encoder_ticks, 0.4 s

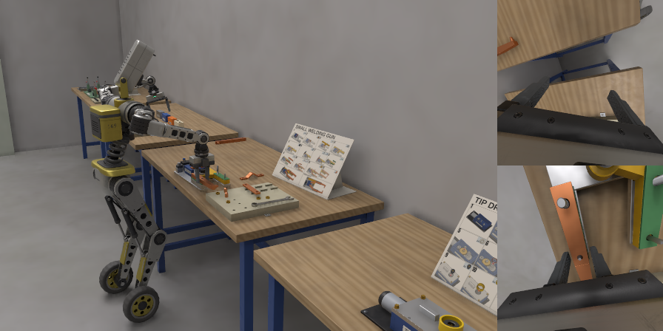R joints 77 122 -95 114 -90 72 -92, 181 -543 908, 0 0 -100, 99 -10 0, 38. L joints 101 78 -86 100 -80 90 -105, 434 383 1059, 19 -17 -97, -76 60 -26, 110. Torso joints 419. Base. Camera -937 -2410 1664, 57 76 -30, 80 -60 0
2928,3439,964,3349,1021,2872,998,38,3196,2935,1069,3188,1136,3071,854,110,419,0,0,2048

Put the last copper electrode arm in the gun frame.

2923,3454,1027,3357,1049,2926,992,38,3197,2935,1069,3188,1137,3071,854,110,419,0,0,2048
